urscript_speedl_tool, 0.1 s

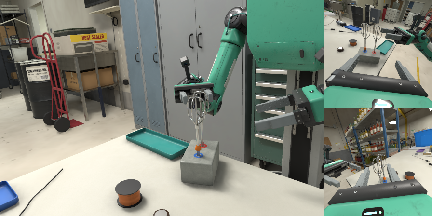R 76 162 598, -1 -8 -100, -100 0 1, 52. L 208 195 525, -89 31 34, 36 0 93, 108. Camera 329, -3 29 96, 100 9 0

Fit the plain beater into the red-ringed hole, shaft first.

speedl(in_tool([0.059, -0.004, -0.171, 0.04, 0.03, -0.02]), a=5) # right
rq_move(107) # right
speedl(in_tool([0.000, 0.000, 0.000, 0.00, 0.00, 0.00]), a=5) # left
rq_move(4) # left
